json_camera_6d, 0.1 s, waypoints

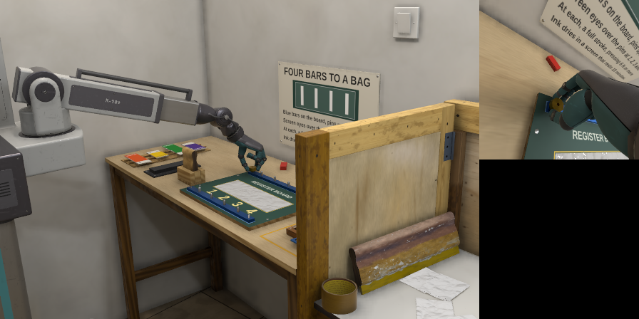R 46 28 1970, 5 95 30, 96 -12 25, 20, tips 15 30 121, 24 64 123, 6 66 123, -8 28 64, -17 30 57. Base. Camera 645, -4 -96 -29
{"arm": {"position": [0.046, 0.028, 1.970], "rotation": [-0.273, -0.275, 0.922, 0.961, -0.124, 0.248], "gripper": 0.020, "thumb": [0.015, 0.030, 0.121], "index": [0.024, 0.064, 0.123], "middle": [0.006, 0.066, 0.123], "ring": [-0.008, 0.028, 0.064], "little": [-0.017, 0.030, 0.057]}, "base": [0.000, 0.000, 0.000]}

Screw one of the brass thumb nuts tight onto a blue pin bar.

{"arm": {"position": [0.046, 0.028, 1.969], "rotation": [0.088, -0.292, 0.952, 0.995, -0.017, -0.097], "gripper": 0.005, "thumb": [0.019, 0.056, 0.110], "index": [0.022, 0.048, 0.118], "middle": [0.006, 0.050, 0.117], "ring": [-0.008, 0.028, 0.063], "little": [-0.016, 0.031, 0.057]}, "base": [0.000, 0.000, 0.000]}
